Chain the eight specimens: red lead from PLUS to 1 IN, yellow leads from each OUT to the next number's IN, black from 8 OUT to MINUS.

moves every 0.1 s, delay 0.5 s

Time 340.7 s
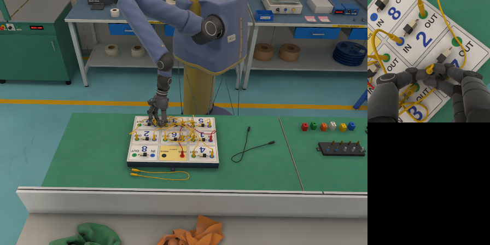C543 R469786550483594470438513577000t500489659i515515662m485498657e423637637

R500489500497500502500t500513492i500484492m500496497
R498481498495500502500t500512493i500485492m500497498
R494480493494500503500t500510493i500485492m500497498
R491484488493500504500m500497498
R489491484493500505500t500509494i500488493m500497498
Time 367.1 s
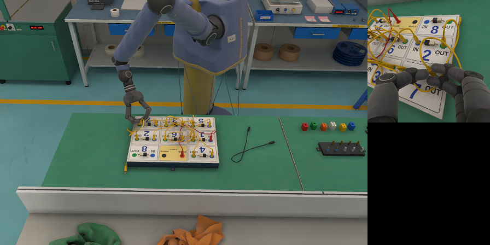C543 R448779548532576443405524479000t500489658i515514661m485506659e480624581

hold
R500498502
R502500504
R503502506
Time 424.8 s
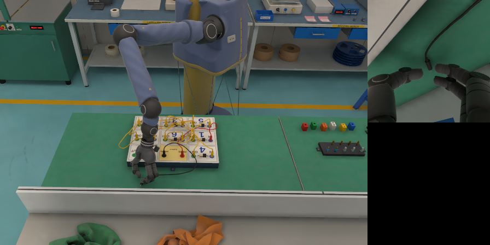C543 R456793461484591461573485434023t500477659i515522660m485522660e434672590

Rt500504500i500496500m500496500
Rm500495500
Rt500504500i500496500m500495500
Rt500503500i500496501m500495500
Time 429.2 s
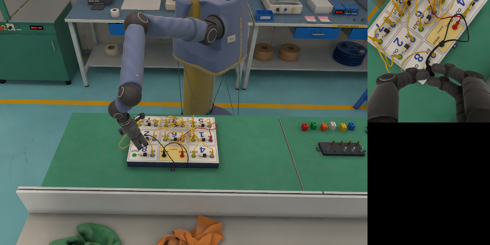C543 R454759491524594523555507417000t500490658i515514660m485507657e450654582

R498529513509502496500e525519474
R499530506506502498500e513523480
R499521503502501499500t500510492i500484490e502520489
R499510502t500512491i500483489m500503503e497514495
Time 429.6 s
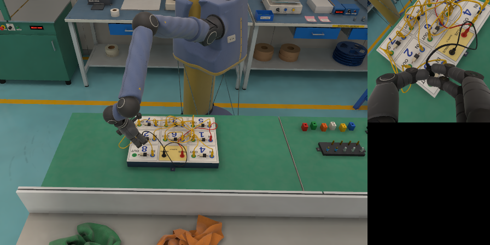C543 R453763501533587537552516416000t500490658i515514660m485507657e461650574

R500502502499500500500t500512492i500487494m500495497e499509496
Rt500510493i500488495m500497498
hold
R501499502t500510494i500487495m500499500
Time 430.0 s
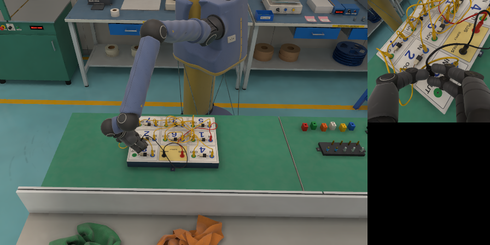C543 R452776506538580546551523417000t500490658i515514660m485507658e470656566

hold
hold
Rt500509494i500488495
Rt500507495i500490496m500501501
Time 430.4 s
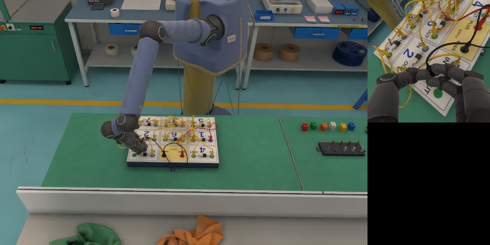C543 R452777506538580546551523417000t500490658i515514660m485505656e469656566

hold
R500498501t500507496
R496499497
R492500493501500499500
R488501489502500499500
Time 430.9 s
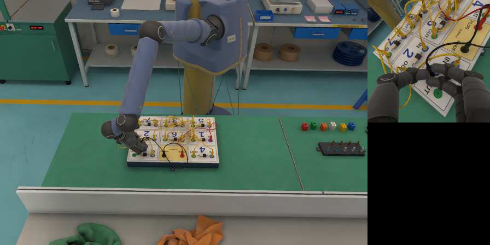C543 R452777506538580546551523417000t500490659i515514661m485505656e469656566

R486502487502500499500e513526482
R489506492
R493507498
R497504500
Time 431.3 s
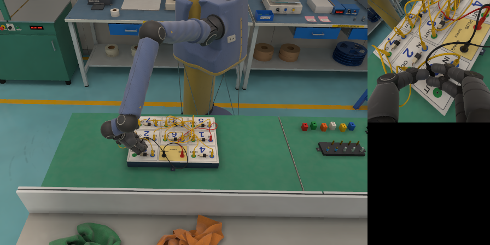C543 R451777505539580546551523417000t500490659i515514661m485505657e470657565

Rt500506496i500491496m500502501
hold
R501498502
hold
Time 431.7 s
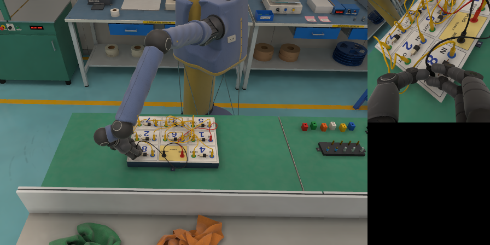C543 R446779500540578549552525418000t500490659i515514661m485505657e476664559

hold
R500501503
R500504503
R500504502500500499500
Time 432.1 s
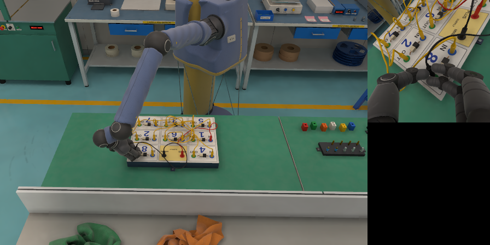C543 R445781499540578548552524418000t500490659i515514661m485506657e475665559

R500503500
R499501500
R499499500
R499499500m500501501
R498498499t500507495i500490496
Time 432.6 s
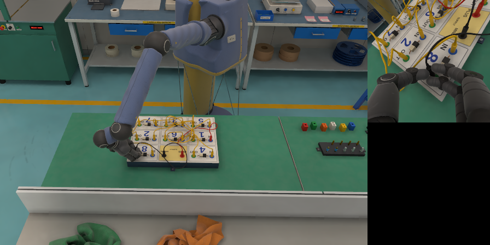C543 R445782499540578548552524418000t500490659i515514661m485505657e475666559

R497498498t500508495m500499500
R497498497
R497498497
R497498498
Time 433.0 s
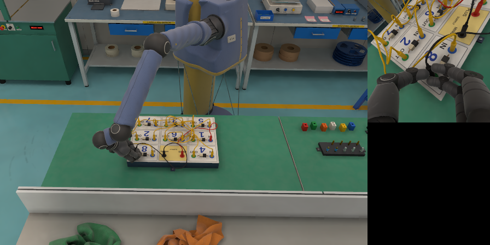C543 R444783499540578548552524418000t500490659i515514661m485506657e475667558

R498498498
R499498498
hold
hold
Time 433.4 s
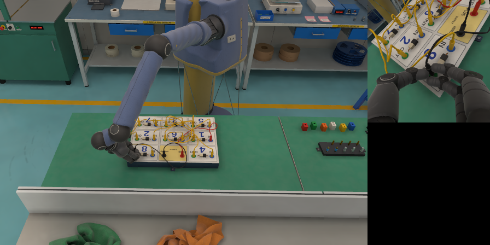C543 R443782497541578548552524418000t500489660i515514662m485506657e475669557

hold
hold
hold
hold
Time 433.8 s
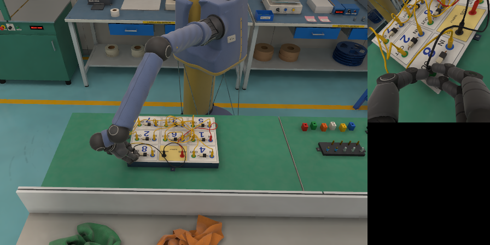C543 R442782496541578548552524418000t500489660i515514662m485505657e476670556

R500499501496500503500t500511492i500487493m500499499
R500499501493500506500t500517488i500482490m500494496
R500499501492500506500t500521484i500478487m500490494
R500499501493500506500e485498509
R500500501494500506500t500521484
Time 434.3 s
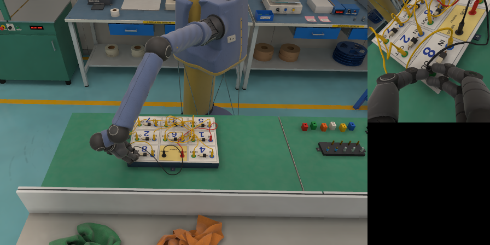C543 R442782496541578548552524418000t500489660i515514662m485505657e476671556

R500501501494500505500i500477486
R499501502494500505500
R499502503495500505500
R500503502495500504500
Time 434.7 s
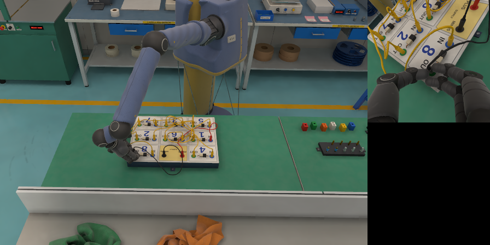C543 R442783496536583542550521416000t500489660i515515662m485502655e471665561

R500505501e492505504
R500508502e500507497
R500510502
R500508502
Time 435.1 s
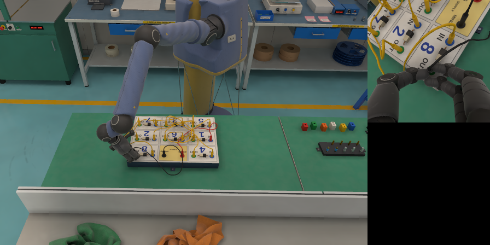C543 R442784496529589535549517414000t500489660i515515662m485502655e462662568

hold
hold
R500502502500500501500t500514491i500485493m500496498
R501499502t500503498i500496498m500499499
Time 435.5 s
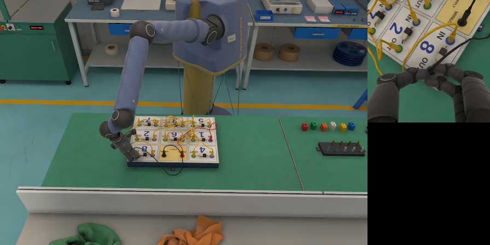C543 R442785496527591531549515414000t500490659i515515662m485501655e457661572

R501497501t500499500i500501500m500501500
R502496501t500498500i500502500m500503500
Rt500497500i500503500m500504500
Rt500495500i500505500m500508501
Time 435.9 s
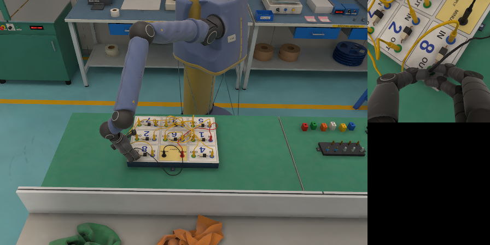C543 R442785496527591531549515414000t500490659i515515662m485501655e456661573

Rt500488500i500508499m500515503
Rt500488499i500504499m500514504
Rt500494499m500511503
Ri500499499m500506502
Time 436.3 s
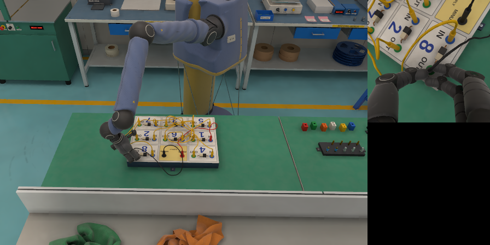C543 R443785495526591531548515414001t500487659i515517662m485504655e457660573

Rt500502500
R500499503
hold
hold
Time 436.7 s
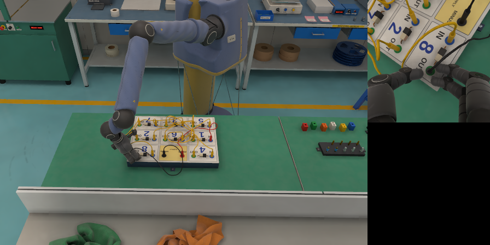C543 R443785495526592531548515414022t500476659i515523661m485517658e457660573

R500498502
hold
R499492500t500492500i500508500m500509500
R497483497t500486501i500514501m500514502
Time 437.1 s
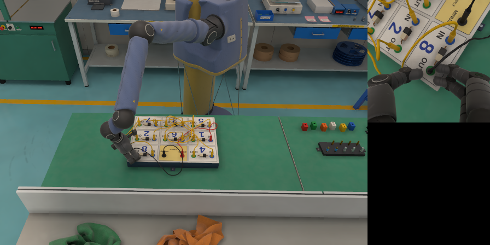C543 R443785496526592531548515414022t500477659i515522660m485521660e456660573

R495467496
R496450497t500493501
R499438501
R503437508
R508447516m500501500
R512464524
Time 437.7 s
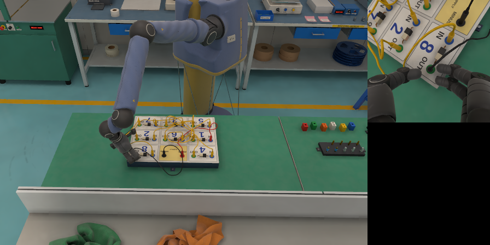C543 R442782495526592531548515414035t500470659i515528661m485528660e458658572

R513475528e496477520
R514480530e496474524
R517484533e496473528
R519488536e492476530
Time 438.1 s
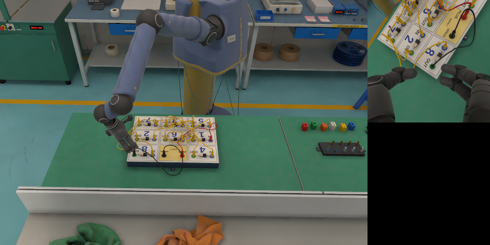C543 R441757494526592530548515414049t500463660i515535661m485535662e467644574

R520489538e487483531
R520488540e482487534
R521489543e480489536
R522488544e481490536
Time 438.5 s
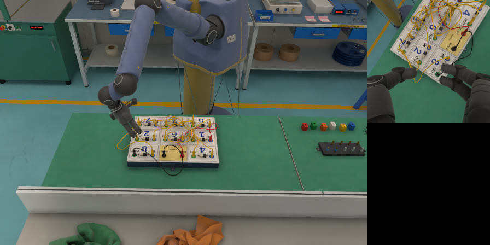C543 R447745505526592530548515414050t500463660i515536661m485535662e464629587

R523488543e483493534
R519490535e488496525
R512493523e494498513
R506496511
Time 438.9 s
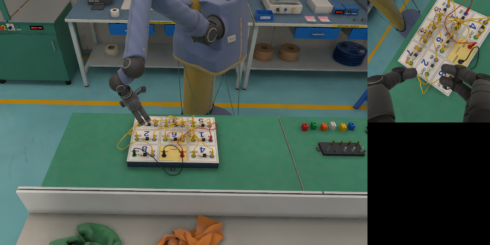C543 R457739524525592530548515414050t500463660i515536661m485535662e454617611

hold
R501499501
hold
hold
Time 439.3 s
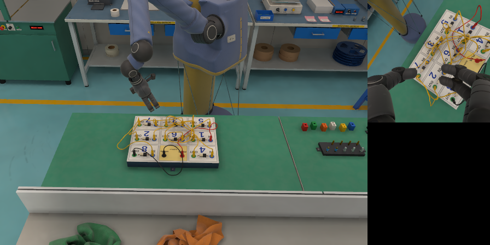C543 R465735539525592530548515414050t500463660i515536661m485535662e449614624

hold
hold
R500499500
hold
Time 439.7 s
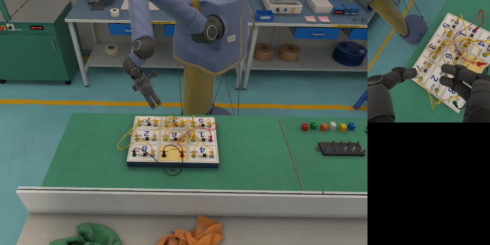C543 R466735542526592531548515414050t500463660i515536661m485535662e448613626

hold
hold
hold
hold
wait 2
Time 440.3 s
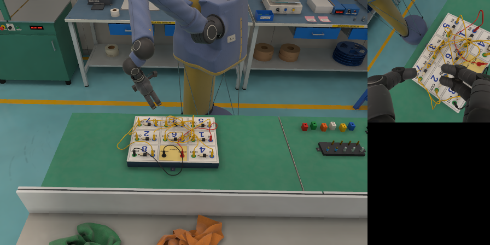C543 R466735542526592531548515414050t500463660i515536661m485535662e448613626

hold
hold
hold
hold
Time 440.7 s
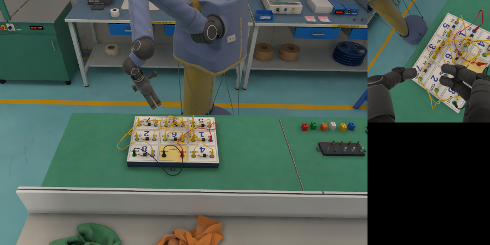C543 R466735542526592531548515414050t500463660i515536661m485535662e448613626

hold
hold
hold
hold
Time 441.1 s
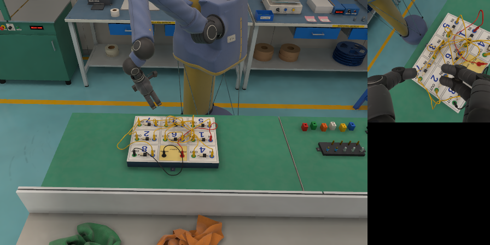C543 R466735542526592531548515414050t500463660i515536661m485535662e448613626

done
